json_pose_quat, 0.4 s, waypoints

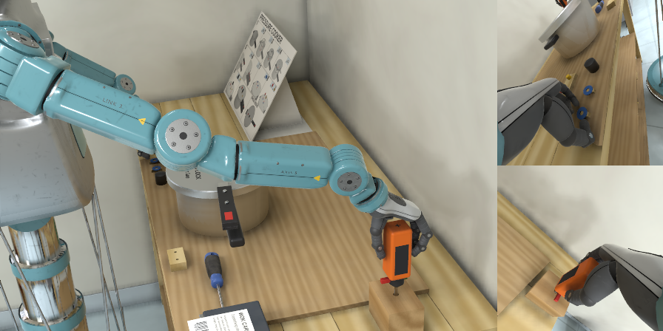R 629 -447 172, -1 2 -100, 99 -11 -2, 44, tips 16 18 124, 22 76 126, 5 77 125. L 352 422 16, 0 0 -100, -62 79 0, 20, tips 17 -23 106, 17 -72 108, 6 -44 74. Base. Camera 34 -1503 994, 26 85 -46, 94 -33 -7
{"right": {"position": [0.629, -0.447, 0.172], "rotation": [0.011, -0.744, -0.668, -0.001], "gripper": 0.044, "thumb": [0.016, 0.018, 0.124], "index": [0.022, 0.076, 0.126], "middle": [0.005, 0.077, 0.125]}, "left": {"position": [0.352, 0.422, 0.016], "rotation": [0.001, 0.326, -0.946, 0.001], "gripper": 0.020, "thumb": [0.017, -0.023, 0.106], "index": [0.017, -0.072, 0.108], "middle": [0.006, -0.044, 0.074]}, "base": [0.000, 0.000, 0.000]}

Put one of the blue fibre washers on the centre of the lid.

{"right": {"position": [0.629, -0.447, 0.173], "gripper": 0.066, "thumb": [0.016, 0.006, 0.124], "index": [0.022, 0.088, 0.126], "middle": [0.004, 0.087, 0.126]}, "left": {"thumb": [0.016, -0.023, 0.106], "index": [0.017, -0.071, 0.108], "middle": [0.006, -0.044, 0.075]}}
